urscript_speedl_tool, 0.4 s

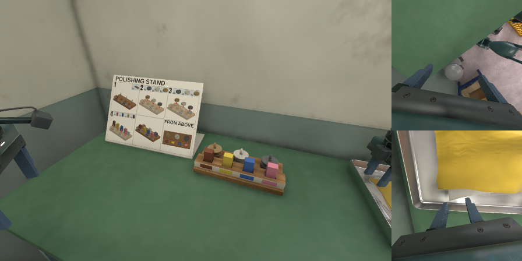R 563 416 401, 0 100 0, -4 0 -100, 40. L -330 273 221, 0 100 -1, 33 -1 -94, 109. Base. Head -6 31. Camera 472, 0 52 85, 100 0 0

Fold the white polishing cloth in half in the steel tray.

speedl(in_tool([0.000, -0.002, 0.025, 0.00, 0.00, 0.05]), a=5) # right
rq_move(162) # right
speedl(in_tool([0.000, 0.000, 0.000, 0.00, 0.00, 0.00]), a=5) # left
rq_move(3) # left
set_base([0.000, 0.000, 0.000])
set_head([0.00, 0.00])
